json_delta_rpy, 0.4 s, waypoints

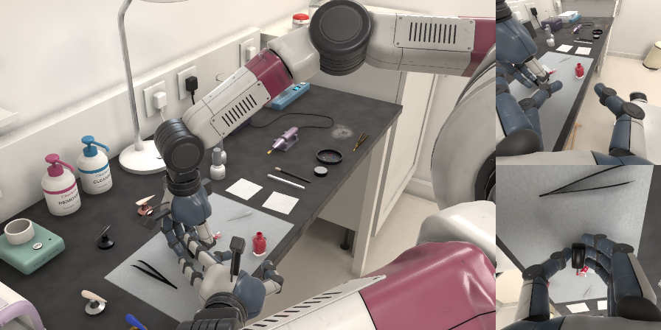R 590 69 25, -1 -5 -100, 99 -16 0, 19, tips 0 -18 144, 23 13 145, 0 18 147, -23 16 146. L 441 109 94, 36 -88 -31, -93 -33 -13, 50, tips 0 35 145, 23 -102 129, 0 -33 146, -23 -102 129. Camera 141 570 638, 46 -71 -54, -84 -54 0

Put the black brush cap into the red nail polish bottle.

{"right": {"position": {"x": 0.0, "y": 0.0, "z": 2.0}, "grip": 0.03, "thumb": {"thumb_x": 0.0, "thumb_y": 8.2, "thumb_z": -3.1}, "index": {"index_x": 0.0, "index_y": -1.8, "index_z": 0.0}, "middle": {"middle_x": 0.0, "middle_y": -7.9, "middle_z": -2.9}, "ring": {"ring_x": 0.0, "ring_y": -4.9, "ring_z": -1.8}}, "left": {"position": {"x": 0.0, "y": 0.1, "z": 0.0}, "thumb": {"thumb_x": 0.0, "thumb_y": -0.1, "thumb_z": -0.1}, "index": {"index_x": 0.0, "index_y": -0.1, "index_z": -0.1}, "middle": {"middle_x": 0.0, "middle_y": -0.4, "middle_z": 0.0}, "ring": {"ring_x": 0.0, "ring_y": -0.1, "ring_z": -0.1}}}
